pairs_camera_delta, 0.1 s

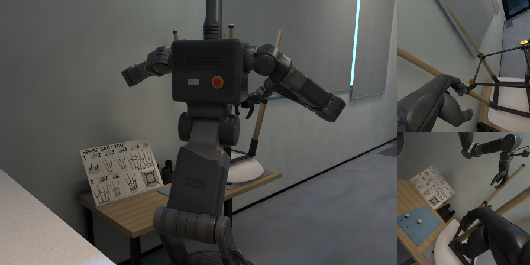R 222 -89 1719, -18 87 46, -83 -39 41, 38, tips 15 20 124, 23 73 126, 6 73 125, -10 40 66, -21 39 60. L -29 -300 1935, 9 92 39, -10 40 -91, 38, tips 15 -20 124, 23 -73 125, 6 -73 125, -10 -41 66, -21 -39 60. Base. Camera 1266, 0 -98 -21

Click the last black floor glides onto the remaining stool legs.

R: position x=-5 y=+39 z=-7 rotation rx=+1.0 ry=+0.2 rz=-1.0 grip=-1 thumb thumb_x=+1 thumb_y=+0 thumb_z=+0 index index_x=+0 index_y=+0 index_z=+0 middle middle_x=+0 middle_y=+0 middle_z=+0 little little_x=+0 little_y=+0 little_z=+0 | L: position x=+9 y=+27 z=-4 rotation rx=-0.5 ry=-0.1 rz=+0.5 grip=+1 thumb thumb_x=+0 thumb_y=-1 thumb_z=+0 middle middle_x=-1 middle_y=+0 middle_z=+0 ring ring_x=+0 ring_y=+0 ring_z=-1 little little_x=+0 little_y=+0 little_z=+0 | base forward=+0 left=+0 turn_left=+0.0
